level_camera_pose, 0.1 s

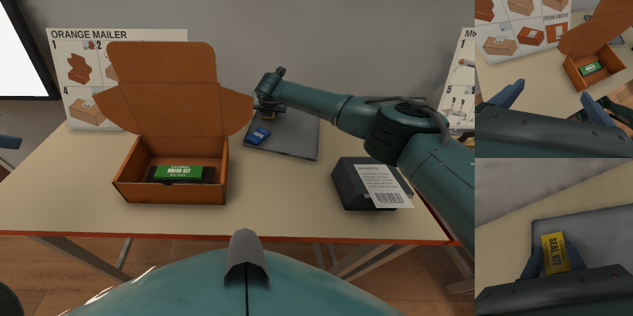R 116 402 613, 16 74 65, 97 0 -23, 43. L -417 215 272, 41 74 54, 80 0 -60, 110. Base. Head 2 47. Camera 427, 0 73 68, 100 0 0
R529601403516574565597500477043 L396554318541574554580500440110 B500500500 E500500

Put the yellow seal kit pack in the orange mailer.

R529597402513574565598500481033
